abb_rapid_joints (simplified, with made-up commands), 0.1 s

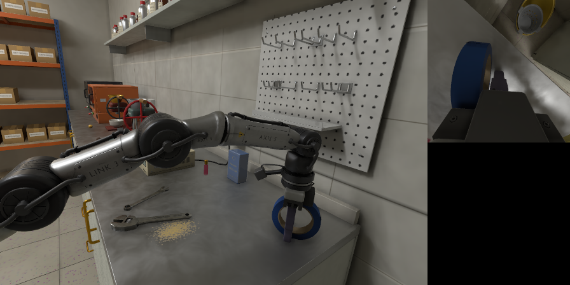R joints 12 59 2 39 1 79 44, 614 -131 17, 1 1 -100, -83 -55 -2, 0. Camera 198 -399 374, 55 79 -27, 83 -56 4
MoveAbsJ [12.3,59.0,2.2,38.9,0.6,79.3,44.1], v10, fine, tool0;
g_MoveTo 0.0;

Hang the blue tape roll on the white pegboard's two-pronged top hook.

MoveAbsJ [14.9,50.9,6.8,48.3,5.8,69.7,39.8], v400, fine, tool0;
g_MoveTo 0.3;
